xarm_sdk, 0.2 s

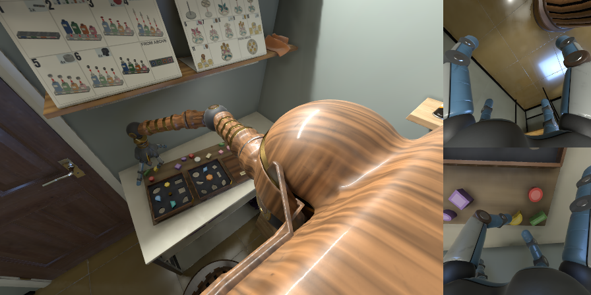R 795 -203 62, 0 0 -100, 89 45 0, 38, tips 0 -29 179, 143 0 160, 0 29 179, -146 0 157. L 89 614 264, 0 0 -100, 0 -100 0, 195, tips 0 110 179, 110 0 179, 0 -110 179, -110 0 179. Base. Head -47 47. Camera 92 -57 854, 46 -50 -73, -73 -68 0
right.set_servo_cartesian([795.0, -202.9, 62.0, -180.0, 0.3, 117.0])
right.set_gripper_position(164)
right.move_thumb(0.0, -28.8, 178.8)
right.move_index(143.5, 0.0, 159.9)
right.move_middle(-0.2, 28.5, 179.2)
right.move_ring(-145.8, 0.1, 157.4)
left.set_servo_cartesian([88.8, 613.6, 263.8, 179.9, 0.1, 0.0])
left.set_gripper_position(850)
left.move_thumb(0.0, 109.8, 178.8)
left.move_index(109.9, 0.0, 178.8)
left.move_middle(0.0, -109.9, 178.8)
left.move_ring(-109.9, 0.0, 178.8)
base.move(0.0, 0.0, 0.0)
head.move(-46.9, 47.0)

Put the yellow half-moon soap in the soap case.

right.set_servo_cartesian([795.0, -203.1, 47.8, -180.0, 0.3, 117.1])
right.set_gripper_position(120)
right.move_thumb(0.0, -23.8, 178.8)
right.move_index(146.2, 0.0, 157.2)
right.move_middle(-0.2, 22.5, 179.2)
right.move_ring(-145.8, 0.1, 157.3)
left.set_servo_cartesian([88.9, 613.7, 263.7, 179.9, 0.2, 0.0])
head.move(-46.8, 47.0)
